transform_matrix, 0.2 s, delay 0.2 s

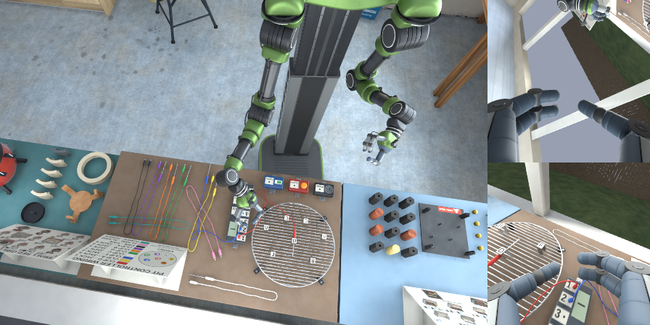R 674 -315 1079, 82 14 -56, 31 -92 24, 23, tips 0 -20 130, 12 20 131, -12 19 130. L 460 118 1336, 61 -78 13, 56 31 -77, 23, tips 0 21 129, 12 -20 131, -12 -20 131. Base. Camera 970 -329 2389, -41 -1 -91, -2 100 0
right matrix: 0.479 0.313 0.820 0.674 0.368 -0.920 0.137 -0.315 0.797 0.236 -0.556 1.079; gripper: 0.023; thumb: 0.000 -0.020 0.130; index: 0.012 0.020 0.131; middle: -0.012 0.019 0.130
left matrix: -0.559 0.564 0.608 0.460 -0.538 0.311 -0.784 0.118 -0.631 -0.765 0.129 1.336; gripper: 0.023; thumb: 0.000 0.021 0.129; index: 0.012 -0.020 0.131; middle: -0.012 -0.020 0.131
base: 0.000 0.000 0.000

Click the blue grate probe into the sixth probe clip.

right matrix: 0.742 0.212 0.636 0.583 0.271 -0.963 0.005 -0.392 0.613 0.168 -0.772 1.014; thumb: 0.000 -0.021 0.129
left matrix: -0.559 0.564 0.608 0.459 -0.538 0.311 -0.784 0.118 -0.631 -0.765 0.129 1.336; thumb: 0.000 0.021 0.130; middle: -0.012 -0.020 0.130
